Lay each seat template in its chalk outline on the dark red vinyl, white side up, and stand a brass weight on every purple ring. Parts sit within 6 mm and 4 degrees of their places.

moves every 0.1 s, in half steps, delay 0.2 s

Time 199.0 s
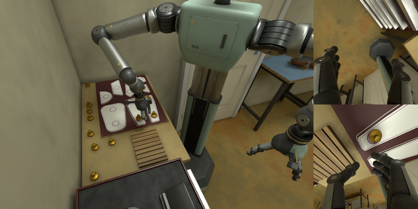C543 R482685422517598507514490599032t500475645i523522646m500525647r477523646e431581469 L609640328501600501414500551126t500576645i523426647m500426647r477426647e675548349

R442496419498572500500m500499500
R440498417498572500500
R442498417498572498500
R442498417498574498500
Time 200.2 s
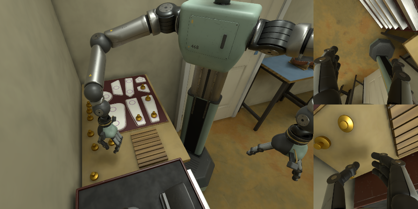C543 R443686366504598481597491478030t500475645i523522646m500523646r477523646e436587446 L609640328501600501414500551126t500576645i523426647m500426647r477426647e676548349

R442520415498558502500
R460528442498536502500
R481532474
R494522497498502502500
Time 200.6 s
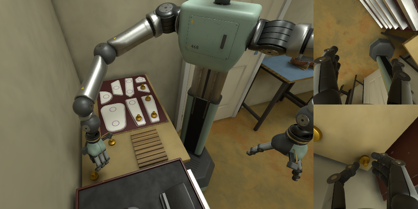C543 R431690347494598481577492437030t500475645i523522646m500523646r477523646e447591428 L609640328501600501414500551126t500576645i523426647m500426647r477426647e676548349

hold
R500498504
hold
R500502502t500502500i500499500m500499500r500499500
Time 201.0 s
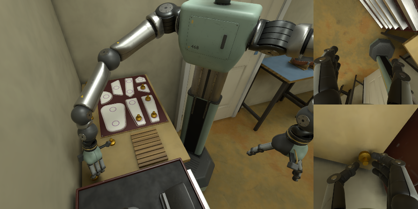C543 R429694345493598480576492435030t500475645i523522646m500523646r477523646e448592426 L609640328501600501414500551126t500576645i523426647m500426647r477426647e676548350

R498514500t500506500i500495500m500495500r500496500
R498526500r500496500
R500526502t500506500i500495500m500495500r500496500
R500516504t500506500i500495500m500495500r500495500
